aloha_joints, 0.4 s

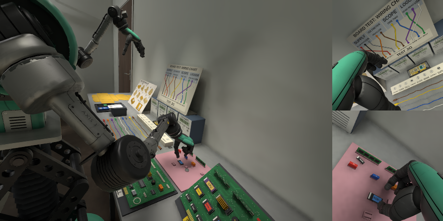R joints 32 30 -49 91 10 -70 59, 533 -155 50, -1 -1 -100, 98 -21 -1, 14, tips 15 26 124, 15 67 125, 6 43 74, -10 40 66, -21 39 59. L joints 73 54 -28 114 66 -111 38, 451 264 498, -1 0 -100, -100 0 1, 96, tips 15 12 123, 21 -106 124, 4 -106 125, -13 -107 122, -28 -104 102. Torso joints 341. Base. Camera 79 -610 478, 56 77 -31, 82 -57 9
[1.280, 0.941, -0.485, 1.982, 1.161, -1.945, 0.667, 1.00, 0.015, 0.012, 0.123, 0.021, -0.106, 0.124, 0.004, -0.106, 0.125, -0.013, -0.107, 0.122, -0.028, -0.104, 0.102, 0.558, 0.519, -0.852, 1.580, 0.175, -1.225, 1.024, 0.14, 0.015, 0.026, 0.124, 0.015, 0.067, 0.125, 0.006, 0.043, 0.074, -0.010, 0.040, 0.066, -0.021, 0.039, 0.059, 0.341, 0.000, 0.000, 0.000]

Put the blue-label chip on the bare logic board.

[1.280, 0.941, -0.485, 1.982, 1.161, -1.945, 0.667, 1.00, 0.015, 0.012, 0.123, 0.021, -0.106, 0.124, 0.004, -0.106, 0.125, -0.013, -0.107, 0.122, -0.028, -0.104, 0.102, 0.550, 0.514, -0.857, 1.562, 0.159, -1.202, 1.032, 0.15, 0.015, 0.026, 0.124, 0.015, 0.067, 0.125, 0.006, 0.043, 0.074, -0.010, 0.040, 0.066, -0.021, 0.039, 0.060, 0.341, 0.000, 0.000, 0.000]
